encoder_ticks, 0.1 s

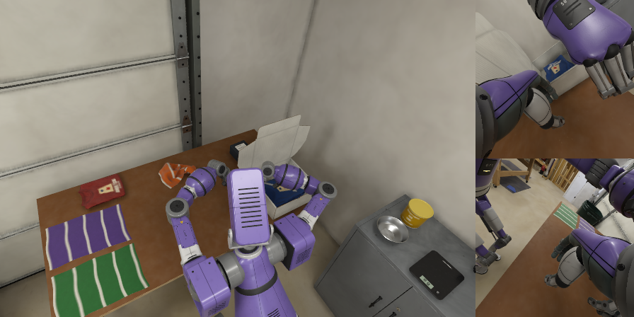R joints 111 75 -75 120 120 -72 -48, 386 -203 213, 0 1 -100, 0 100 1, 40, tips 15 19 124, 21 74 126, 4 74 126, -13 75 121. L joints 121 -1 -88 66 109 -59 -27, 505 -197 212, 0 -1 -100, 0 100 -1, 40, tips 15 -19 124, 21 -74 125, 4 -74 126, -13 -75 122. Torso joints 408. Base. Camera -290 357 1390, 58 -41 -70, -51 -86 8
3312,2904,1195,3410,3411,1227,1500,40,15,19,124,21,74,126,4,74,126,-13,75,121,3429,2042,1046,2801,3284,1374,1739,40,15,-19,124,21,-74,125,4,-74,126,-13,-75,122,408,0,0,2048

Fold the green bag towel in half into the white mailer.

3312,2904,1195,3410,3411,1227,1499,40,15,20,124,21,74,126,4,73,126,-12,75,121,3429,2042,1046,2801,3284,1374,1739,40,15,-19,124,21,-74,125,4,-73,125,-13,-75,122,408,-2,36,2048
